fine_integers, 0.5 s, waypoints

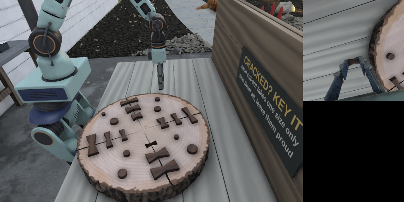R 465 100 83, 1 0 -100, -2 -100 0, 39. Base. Camera 501 -721 574, -9 80 -59, 100 5 -8
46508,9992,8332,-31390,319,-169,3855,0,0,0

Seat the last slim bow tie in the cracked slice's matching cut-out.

45260,-2399,14765,-30802,6340,-95,2901,-7,-3,0
